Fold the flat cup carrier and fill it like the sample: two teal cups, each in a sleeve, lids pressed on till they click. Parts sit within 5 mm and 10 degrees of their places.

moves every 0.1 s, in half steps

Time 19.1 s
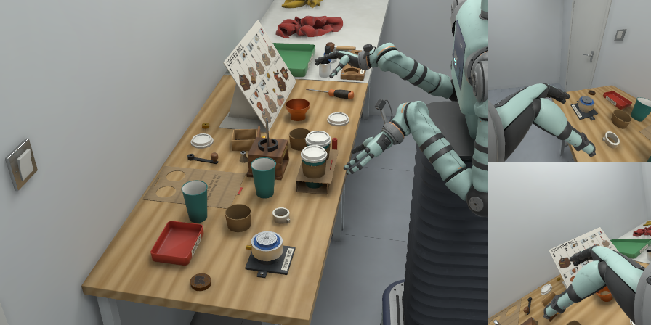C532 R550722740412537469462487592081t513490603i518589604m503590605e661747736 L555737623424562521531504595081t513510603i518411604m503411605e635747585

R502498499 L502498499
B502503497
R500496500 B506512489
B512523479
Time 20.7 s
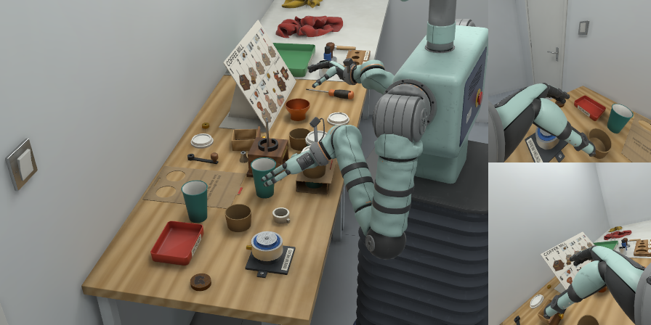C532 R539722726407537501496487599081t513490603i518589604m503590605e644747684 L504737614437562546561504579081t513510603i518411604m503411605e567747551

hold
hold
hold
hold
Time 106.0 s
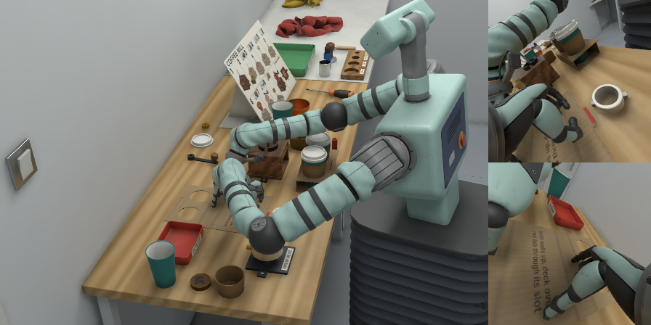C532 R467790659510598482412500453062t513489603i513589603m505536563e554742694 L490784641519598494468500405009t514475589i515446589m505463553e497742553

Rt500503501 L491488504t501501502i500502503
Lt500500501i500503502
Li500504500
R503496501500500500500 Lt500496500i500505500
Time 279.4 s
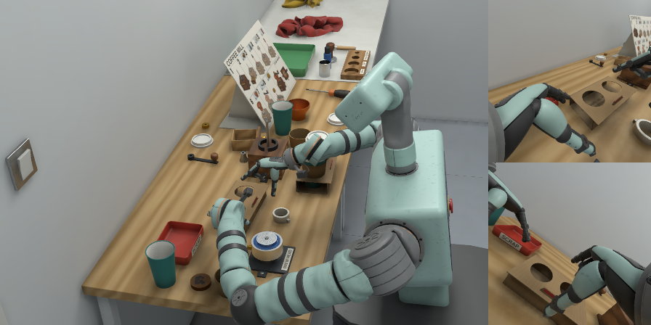C532 R491765639456589493414460531060t513490603i513589604m505536562e598741668 L472770608542574553583493444081t513510603i518413605m503411605e486746499

R498492514496496497500 L501492471496490502500
R509484524494492492500 L501492451495482503500
R526478532489486487500 L501490433494476505500
R550470529484482485500 L501488424492472506500
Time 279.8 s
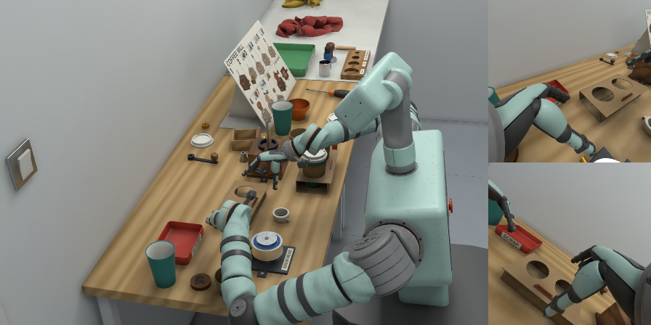C532 R493763645462591486410467527060t513490603i513589604m505536562e600727672 L472769598533577554589493455081t513510603i518412605m503411605e486747490

R566468522482480482500 L501488420492470506500
R571470510482478482500e543382488 L501492420492470506500
R571472508482478482500e550450480 L499498419491470504500
R570474515482478482500e554506479 L500502420489470505500
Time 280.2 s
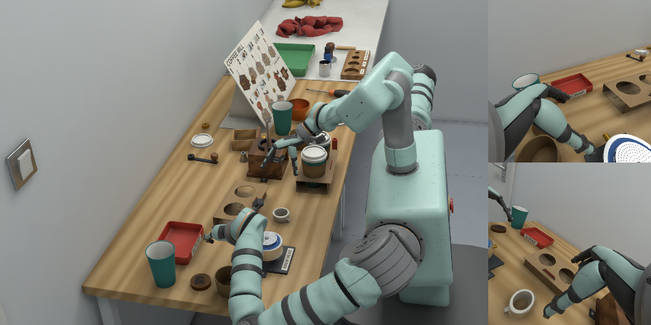C532 R509757648478592468403482516060t513490603i513589604m505536562e612704670 L471768581517581556597495477081t513510603i518412605m503411605e488750478

R569478518481476483500 L500506422489470505500
R567482519481476483500 L499508425489472505500
R562484519482478482500 L499508429491474504500
R546488513487484486500 L500504445494480505500e511504472
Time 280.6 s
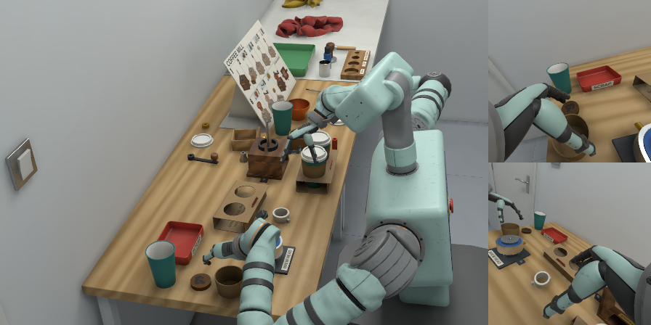C532 R523753652496588453400496501060t513490603i513589604m505536562e620709666 L470770565502585552600498499081t513510603i518412605m503411605e491753469

R530492508491490491500 L501502464495486503500
R515496504496494495500 L500500482
hold
L501498497
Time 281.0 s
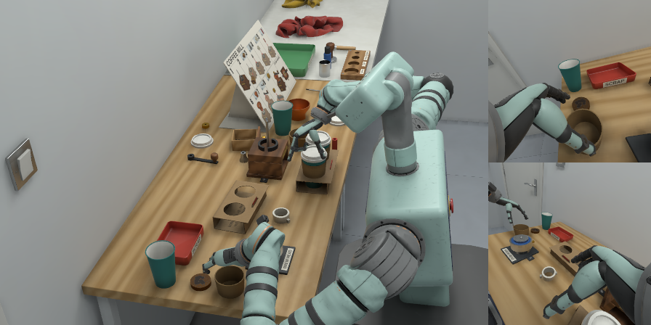C532 R527752653502586450400500496060t513490603i513589604m505536562e621709666 L470770560498587550600500505081t513510603i518412605m503411605e492753467

R503496496
hold
hold
hold
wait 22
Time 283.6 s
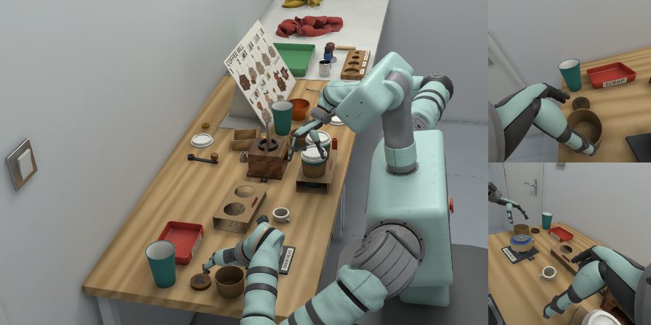C532 R527752653502586450400500496060t513490603i513589604m505536562e621709666 L470770560498587550600500505081t513510603i518412605m503411605e492753467

L503512501
L504528505501498502500
L505540506
L505544506
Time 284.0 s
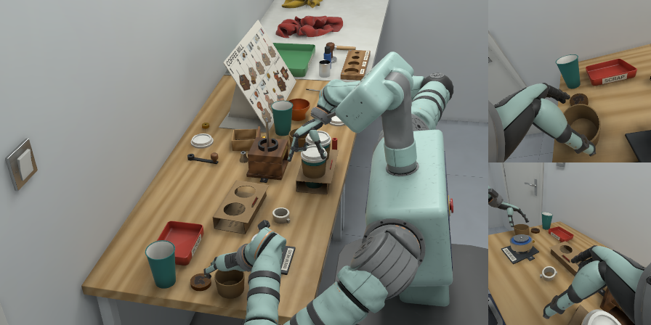C532 R527752653502586450400500496060t513490603i513589604m505536562e621709666 L470775561497587550600500506081t513510603i518412605m503411605e494756468

L504540505
L503526501
L502512499
Le496494500
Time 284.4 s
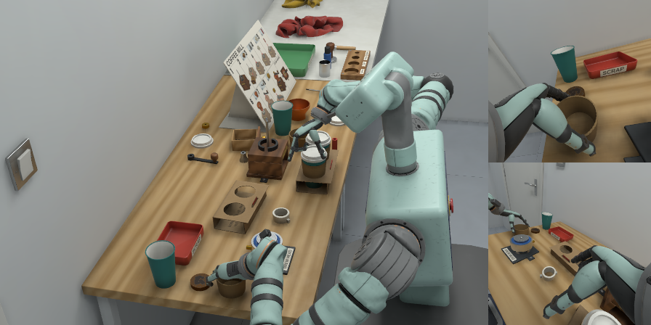C532 R527752653502586450400500496060t513490603i513589604m505536562e621709666 L471783562497587550600500506081t513510603i518412605m503411605e497758468

hold
hold
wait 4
Lt500496501i500501500m500502500
Lt500492501i500505500m500506500
